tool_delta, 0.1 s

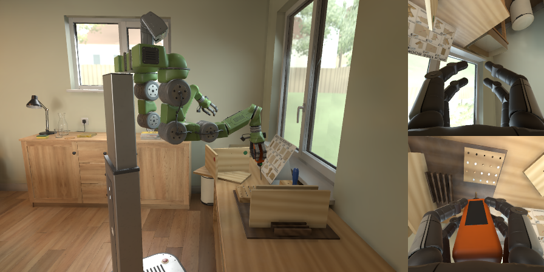R 309 378 1254, 16 99 1, -16 1 99, 28, tips 18 -21 144, 18 23 145, -18 27 146, -18 -24 145. L 68 187 1767, 57 64 51, -67 0 74, 30, tips 19 23 146, 18 -23 146, -18 -23 146, -18 23 146. Base. Camera 1362, 0 20 98, 100 -1 0

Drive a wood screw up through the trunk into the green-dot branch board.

R528546512500511499485t499535481i505451468m505448469r505549469 L500500500500500500500t500500500i500500500m500500500r500500500 B500500500
